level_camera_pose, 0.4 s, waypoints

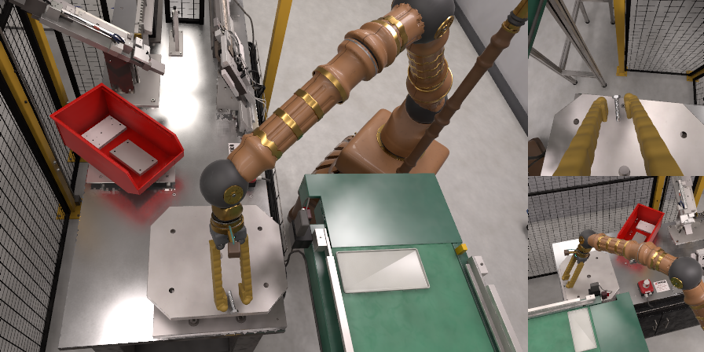R 65 952 308, 15 90 -41, -94 0 -34, 34. Camera 1120, 12 81 57, 99 -14 0
R516738327515590459406500466034

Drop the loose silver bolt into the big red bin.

R517743325514590459405500468034
